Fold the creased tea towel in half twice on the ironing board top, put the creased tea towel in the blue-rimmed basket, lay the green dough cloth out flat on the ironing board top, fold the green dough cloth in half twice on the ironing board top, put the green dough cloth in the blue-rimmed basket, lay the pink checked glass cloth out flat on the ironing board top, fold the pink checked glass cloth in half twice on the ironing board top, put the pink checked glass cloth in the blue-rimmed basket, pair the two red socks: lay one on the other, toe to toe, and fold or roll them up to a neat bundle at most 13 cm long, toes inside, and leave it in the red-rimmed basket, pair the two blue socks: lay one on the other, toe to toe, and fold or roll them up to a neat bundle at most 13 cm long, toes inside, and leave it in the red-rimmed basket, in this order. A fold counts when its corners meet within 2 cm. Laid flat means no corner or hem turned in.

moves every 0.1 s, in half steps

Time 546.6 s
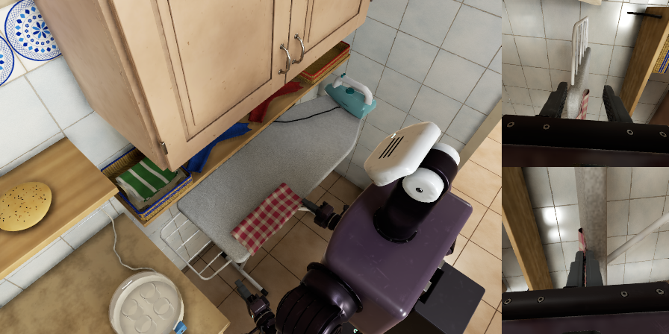C554 R547813434427508568506600495002e632740361 L483810348439510579494401508050e514739256

hold
R501500497
hold
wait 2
R499492498501500497500
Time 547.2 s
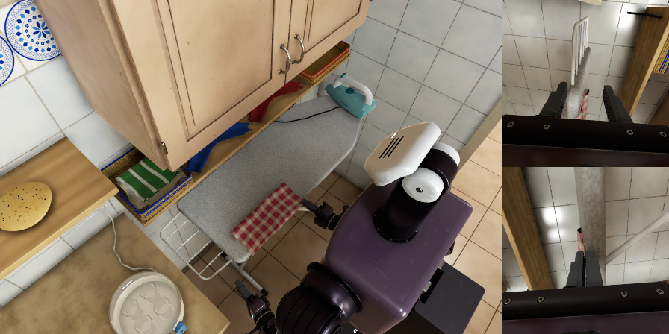C554 R547813434427508568506600494002e632740361 L483810348439510579494401508050e514739256

R498482496506498495500
R497476495512498492500
R497474495516498487500
R496472493520498486500
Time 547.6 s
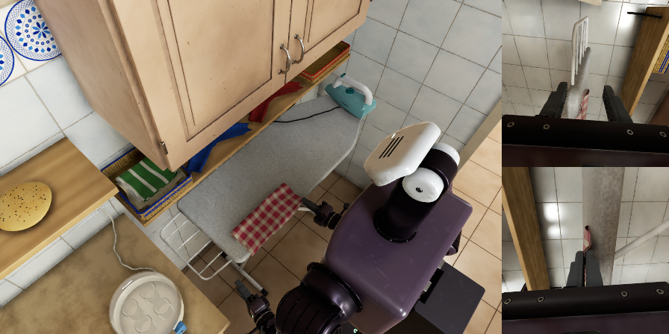C554 R546809433427508567513599502002e635738360 L483810348439510579494401508050e514739256

R494470492523498484500e516492510
R491472491524496481500
R491472491524494481500
R488472490525494483500
